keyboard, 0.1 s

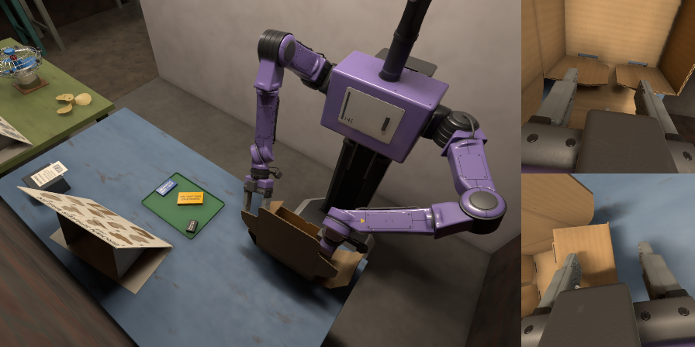R 1 903 578, -11 76 -64, -77 35 54, 70. L 234 932 428, 0 100 -1, 60 1 80, 70. Base. Camera 1017, 2 77 64, 100 -2 0

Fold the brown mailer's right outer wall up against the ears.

R> d9 f6 s7 i1 j1 x8
